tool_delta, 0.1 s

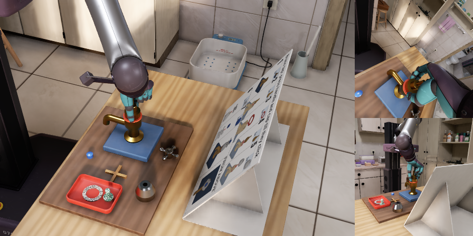R -102 821 912, -1 100 -1, 3 1 100, 33, tips 14 22 124, 24 69 125, 7 71 125, -10 42 56, -22 42 51. Camera 946, 1 68 73, 100 -2 0

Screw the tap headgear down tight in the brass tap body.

R500499500500499566485t503533489i498485496m499484494r499500501l501500501
